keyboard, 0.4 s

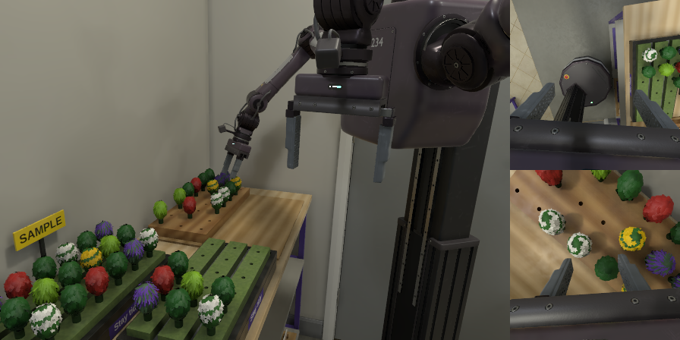R -89 385 1298, -33 92 -19, -48 1 88, 62. L 111 129 479, 0 100 0, -88 0 48, 110. Base. Camera 546, 1 28 96, 100 -2 0

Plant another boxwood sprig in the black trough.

R> d3 f13 w23
